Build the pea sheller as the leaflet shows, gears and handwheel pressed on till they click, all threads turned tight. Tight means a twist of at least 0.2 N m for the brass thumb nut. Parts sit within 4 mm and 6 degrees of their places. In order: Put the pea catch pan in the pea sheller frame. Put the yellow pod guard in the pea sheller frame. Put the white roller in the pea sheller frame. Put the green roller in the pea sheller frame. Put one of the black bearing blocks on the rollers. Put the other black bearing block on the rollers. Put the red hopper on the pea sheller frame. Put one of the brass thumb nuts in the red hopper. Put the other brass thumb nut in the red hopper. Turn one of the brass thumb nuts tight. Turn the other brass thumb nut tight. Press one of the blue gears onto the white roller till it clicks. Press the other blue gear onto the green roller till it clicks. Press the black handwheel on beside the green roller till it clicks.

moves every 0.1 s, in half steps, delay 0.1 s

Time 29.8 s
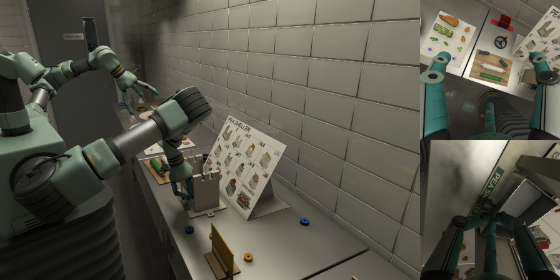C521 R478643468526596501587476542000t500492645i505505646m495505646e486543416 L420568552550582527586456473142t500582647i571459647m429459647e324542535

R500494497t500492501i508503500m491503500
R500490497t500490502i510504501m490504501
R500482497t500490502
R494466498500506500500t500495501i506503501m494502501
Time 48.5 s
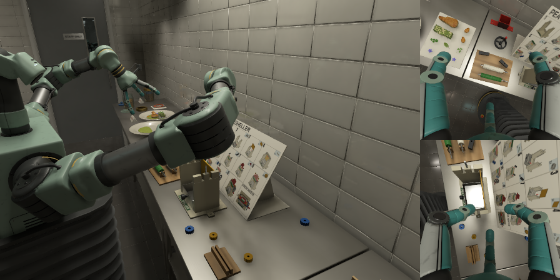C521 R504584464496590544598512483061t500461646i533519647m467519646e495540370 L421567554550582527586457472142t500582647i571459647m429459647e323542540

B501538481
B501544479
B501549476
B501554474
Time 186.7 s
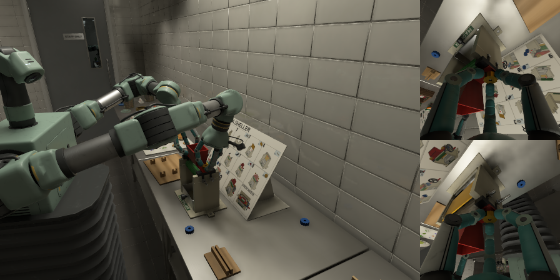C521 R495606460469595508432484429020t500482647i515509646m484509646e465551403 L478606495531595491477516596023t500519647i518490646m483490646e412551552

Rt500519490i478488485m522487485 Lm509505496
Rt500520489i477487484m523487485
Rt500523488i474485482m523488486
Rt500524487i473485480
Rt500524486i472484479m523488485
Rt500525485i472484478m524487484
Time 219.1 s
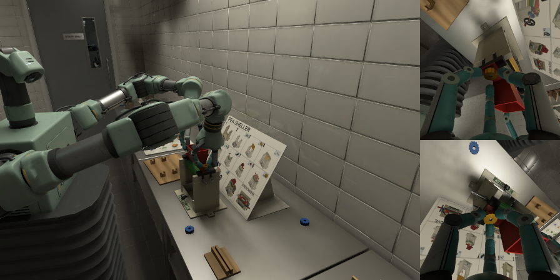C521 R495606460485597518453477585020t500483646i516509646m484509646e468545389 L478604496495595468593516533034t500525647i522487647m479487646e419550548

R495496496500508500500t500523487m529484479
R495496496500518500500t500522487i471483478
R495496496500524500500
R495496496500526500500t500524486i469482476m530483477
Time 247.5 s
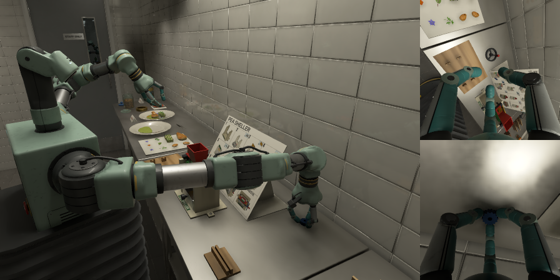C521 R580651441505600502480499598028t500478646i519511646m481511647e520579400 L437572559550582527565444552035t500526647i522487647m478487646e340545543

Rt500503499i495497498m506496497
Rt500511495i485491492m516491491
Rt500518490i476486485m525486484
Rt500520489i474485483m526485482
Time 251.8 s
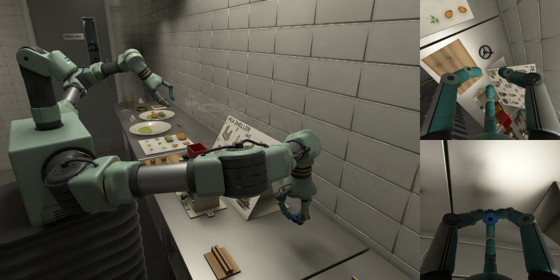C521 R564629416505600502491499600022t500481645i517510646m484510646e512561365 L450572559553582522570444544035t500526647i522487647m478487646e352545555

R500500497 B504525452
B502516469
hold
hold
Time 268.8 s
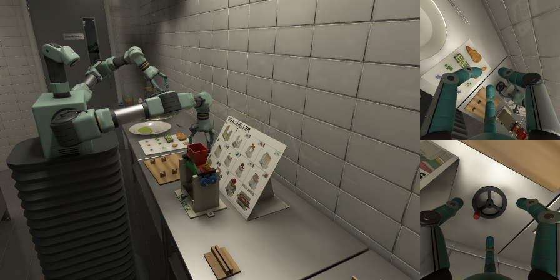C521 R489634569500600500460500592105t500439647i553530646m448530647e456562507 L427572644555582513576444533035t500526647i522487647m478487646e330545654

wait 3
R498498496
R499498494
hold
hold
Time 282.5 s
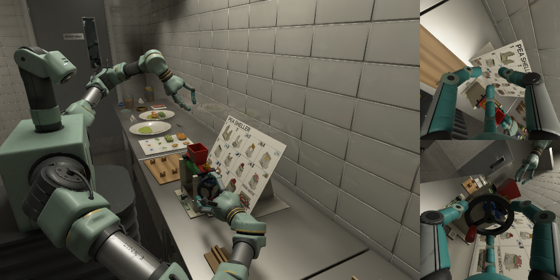C521 R499619442457500590579451537084t500449647i543524646m457525646e494609326 L474572542555582513576444532035t500526647i522487647m478487646e377545553

R491500508
R490498513
R492498514
R494496511
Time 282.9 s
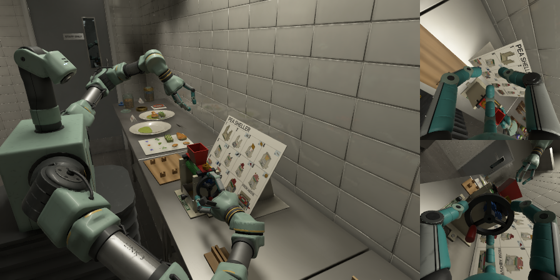C521 R498620443457500590579451538084t500449647i543524646m457525646e494610327 L474572542555582513576444532035t500526647i522487647m478487646e377545553

hold
R497498500
hold
hold
hold
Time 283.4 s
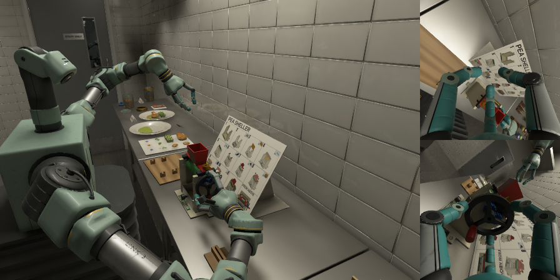C521 R498620445457500590579451538084t500449647i543524646m457525646e494610328 L474572542555582513576444532035t500526647i522487647m478487646e377545553

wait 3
R496498502t500536490i455474479m544474481
R495498506t500538489i453473477m546473479
R492498514t500539489i452473477
R490496517
R488496523
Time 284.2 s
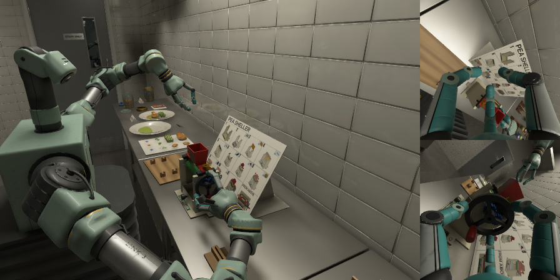C521 R497620446457500590579451537084t500450647i543525646m457525646e495611328 L474572542555582513576444532035t500526647i522487647m478487646e377545553

R488496523
R486498525m547473478
R483498530
R480498533
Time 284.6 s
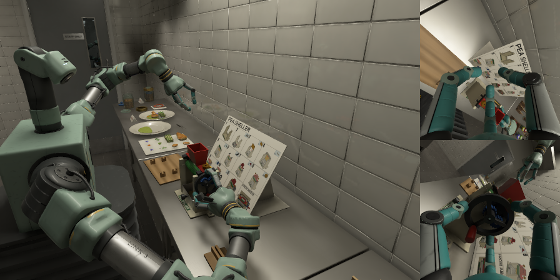C521 R497620448457500590579451537084t500449646i543524646m457525646e495611330 L475572541555582513576444532035t500526647i522487647m478487646e377545553

R478496536
R479496534
hold
hold
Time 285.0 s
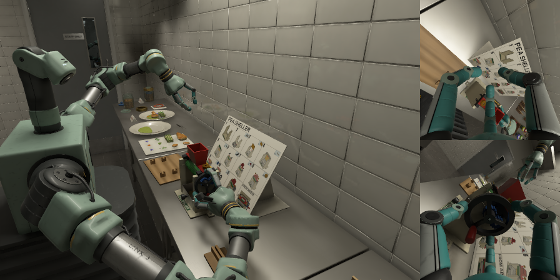C521 R496620449457500590579452537084t500449646i544524646m458525646e496611331 L475572540555582513576444532035t500526647i522487647m478487646e377546553

R482496527t500534491i456476483m541476484
R486496519t500531493i460478486m537478487
R491496508t500529494i462480488m534479489
R494498498t500527495i464481489m533480490
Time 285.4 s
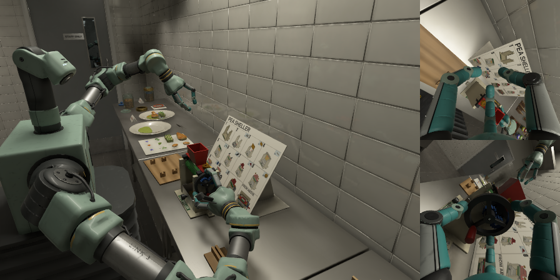C521 R497620449457500590579452537084t500449646i544524646m458525646e496611332 L475572541555582513576444532035t500526647i522487647m478487646e377546553

R498498493t500526495i466482490m531481491
R500498490t500525496i467482491m530482492
R501498488t500524496i468483491
R502498487t500523496i469483491m530483492
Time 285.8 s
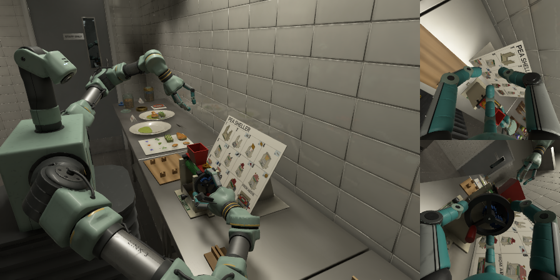C521 R497619448457500590579451538084t500449646i543524646m457525646e495611330 L474573543555582513576444533035t500526647i522487647m478487646e377545553

hold
Ri470483492m529483493
hold
R500498493m529483492
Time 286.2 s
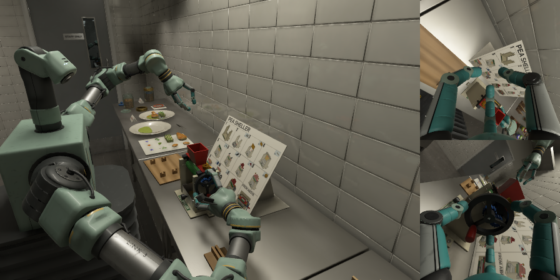C521 R497619447457500590579451537085t500449646i543524646m457525646e495611329 L474572542555582513576444532035t500526647i522487647m478487646e377545553

Rt500522497
R500498493t500517498i477487495m523487495
R498498496t500506500i492495500m508496500
R497498500t500499500i501500500m499500500
R496498502t500498500i501501500m498501500
R496498502t500497500i502501500m498501500
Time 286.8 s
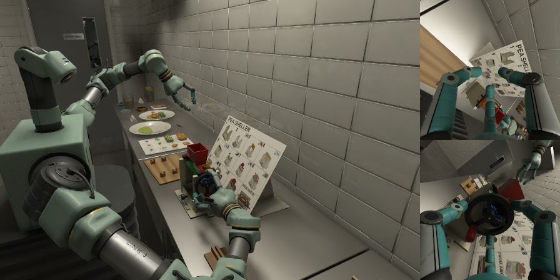C521 R497619447457500590579451537087t500447646i545525647m456526647e495611329 L474572542555582513576444532035t500526647i522487647m478487646e377545553

Rt500496500i503502500m497502500
R498498499t500492500i509506500m491505500
R499496494i508505500m492504500
R502496487i505503500
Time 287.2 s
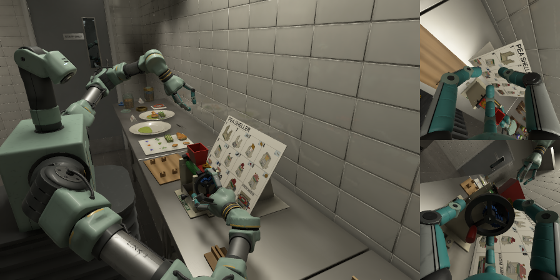C521 R497620447457500590579451537098t500442646i549528647m451528647e495611330 L474572542555582513576444532035t500526647i522487647m478487646e377545552

R510496473
R516498459
R524494445500500497500
R526486435498502493500
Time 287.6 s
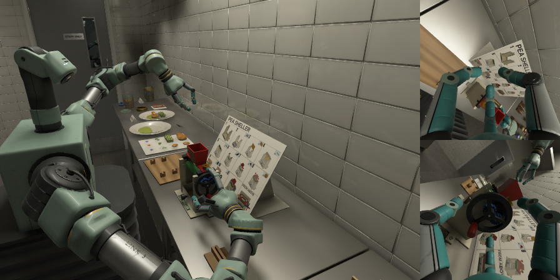C521 R498619444457500590579451537108t500438646i554531647m446531647e494610327 L474572542555582513576444532035t500526647i522487647m478487646e377545553

R528464433496504485500
R526442435495506476500
R524418441492508467500
R521404446490512460500
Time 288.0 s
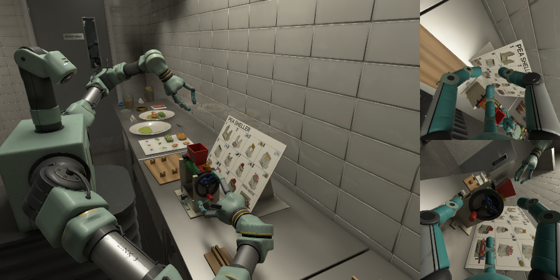C521 R504615433459505591576446537108t500438646i554531647m446531647e492603319 L474572542555582513576444532035t500526647i522487647m478487646e377545553

R518398449490512457500
R515404454490512460500
R512424464494510468500
R509446474495506476500
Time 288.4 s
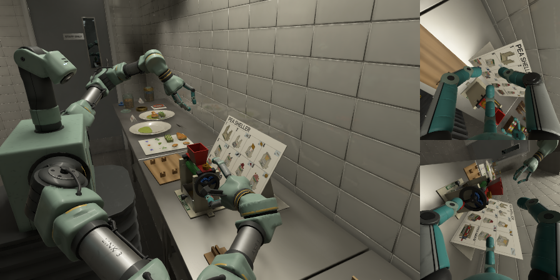C521 R508599424469519593563431536108t500438646i554531647m446531647e489589309 L474572542555582513576444532035t500526647i522487647m478487646e377545553

R505470486
hold
hold
hold
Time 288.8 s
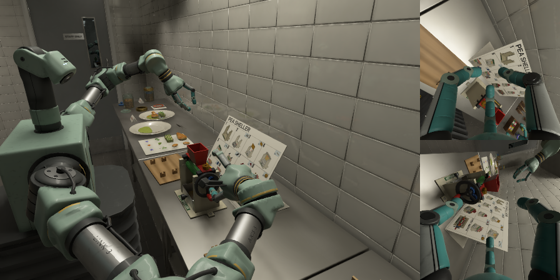C521 R510592420473524593557426535108t500438646i554531647m446531647e487584306 L474572542555582513576444532035t500526647i522487647m478487646e377545553

R496498499
hold
hold
hold
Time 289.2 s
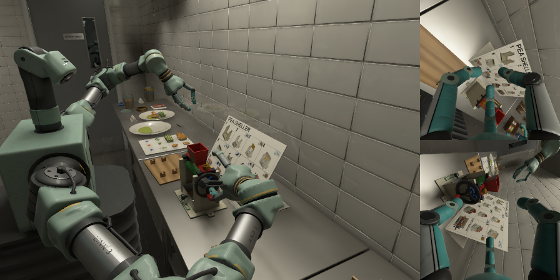C521 R510592420473524593557426535108t500438646i554531647m446531647e487584306 L474572542555582513576444532035t500526647i522487647m478487646e377545553

hold
hold
hold
hold
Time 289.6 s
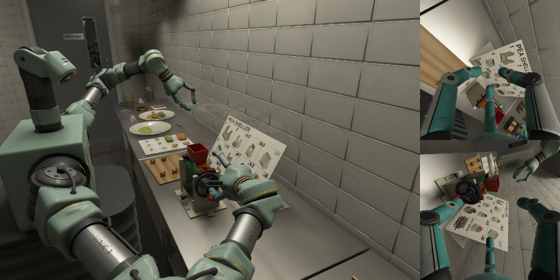C521 R510592420473524593557426535108t500438646i554531647m446531647e487584306 L474572542555582513576444532035t500526647i522487647m478487646e377545553

hold
hold
hold
hold
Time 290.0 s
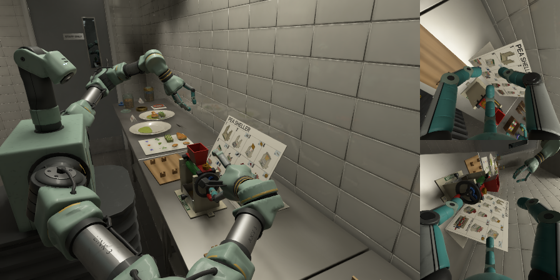C521 R510592420473524593557426535108t500438646i554531647m446531647e487584306 L474572542555582513576444532035t500526647i522487647m478487646e377545553

done
